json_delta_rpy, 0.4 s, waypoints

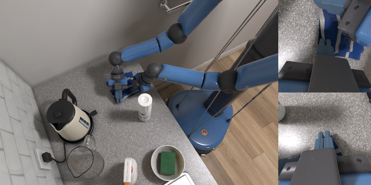R 641 -171 28, 30 59 -75, 91 -40 5, 5. L 543 -184 26, 40 -20 -90, -9 -98 18, 3. Camera 727 248 971, -19 -39 -90, -88 48 -2

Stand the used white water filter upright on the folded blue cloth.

{"right": {"position": {"x": -0.6, "y": -0.6, "z": 0.0}, "rotation": {"roll": 0.0, "pitch": -0.1, "yaw": -0.1}, "grip": 0.33}, "left": {"position": {"x": -0.2, "y": -0.3, "z": 0.2}, "rotation": {"roll": 0.1, "pitch": 0.0, "yaw": 0.0}, "grip": 0.34}}
